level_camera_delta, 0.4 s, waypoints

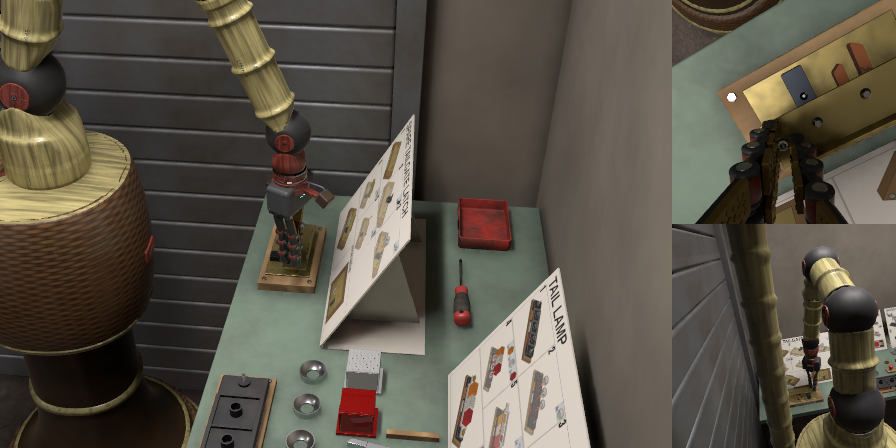R -86 1012 1267, 0 100 0, 53 0 85, 8. Base. Camera 1078, 0 59 80, 100 0 0

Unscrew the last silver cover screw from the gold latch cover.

R500502500500500500507
